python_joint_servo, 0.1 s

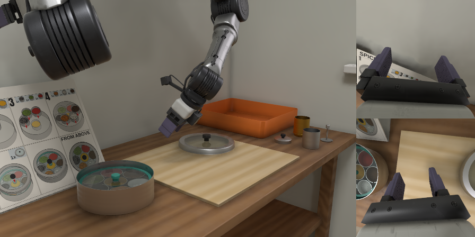R joints 0 50 -104 106 -54 -66 -68, 58 -231 132, 59 14 -80, 24 -97 0, 53. L joints -32 4 -44 137 -73 -55 -122, 281 80 441, 95 14 -27, 18 -98 12, 94. Torso joints 738. Base. Camera -601 572 429, 60 -76 -25, -79 -62 0
right.servo_j([0.003, 0.869, -1.815, 1.846, -0.938, -1.150, -1.181])
right.gripper.move(0.053)
left.servo_j([-0.564, 0.071, -0.770, 2.399, -1.272, -0.952, -2.122])
left.gripper.move(0.094)
torso.move(0.738)
base.move(0.000, 0.000, 0.000)

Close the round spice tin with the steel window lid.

right.servo_j([-0.017, 0.960, -1.782, 1.826, -0.958, -1.139, -1.013])
left.servo_j([-0.564, 0.070, -0.770, 2.399, -1.273, -0.952, -2.121])
